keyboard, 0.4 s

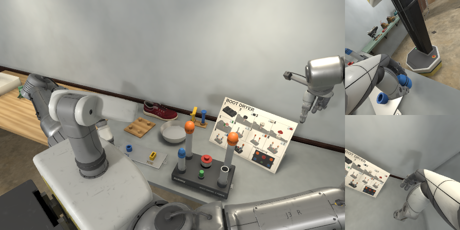R 475 474 630, 0 100 0, 74 0 67, 69, tips 12 8 134, 26 93 135, 7 94 135, -11 43 71. L -390 929 900, 0 100 0, -55 0 84, 27, tips 15 -30 134, 27 -73 135, 7 -73 135, -11 -45 61. Base. Camera 993, -1 60 80, 100 1 0

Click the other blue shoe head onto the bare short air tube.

L> d59 r61 s22 x15 ring 0 -2 -1
